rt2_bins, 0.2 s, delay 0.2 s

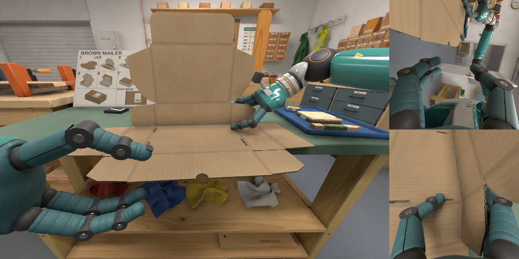R 573 -118 873, 16 74 -65, 97 0 24, 42, tips 0 -27 144, 12 34 147, -12 29 146. L 309 72 893, 28 -93 -24, 7 -23 97, 55, tips 0 40 146, 12 -33 147, -12 -33 147. Base. Head 0 24. Camera 195 0 1011, 91 0 -40, 0 -100 0

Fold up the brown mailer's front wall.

0 128 128 128 128 128 128 200 128 128 128 128 128 128 128 128 128 138 104 124 125 127 129 158 128 132 129 128 121 130 128 121 130 128 128 128 128 128
